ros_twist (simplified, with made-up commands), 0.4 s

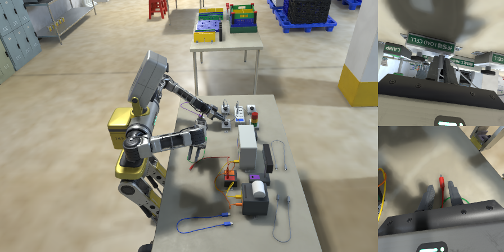R 293 8 58, -23 -57 -79, -93 37 0, 32. L 477 419 49, 80 0 -59, 1 100 0, 13. Base. Camera 442 -1187 1208, -10 79 -60, 99 8 -7

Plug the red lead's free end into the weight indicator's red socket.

right_twist: {linear: {x: -0.016, y: -0.043, z: -0.085}, angular: {x: 0.00, y: -0.01, z: -0.08}}
right_gripper: {position: 0.032}
left_twist: {linear: {x: 0.000, y: 0.000, z: 0.000}, angular: {x: 0.00, y: 0.00, z: 0.00}}
left_gripper: {position: 0.000}
cmd_vel: {linear: {x: 0.000, y: 0.000}, angular: {z: 0.000}}
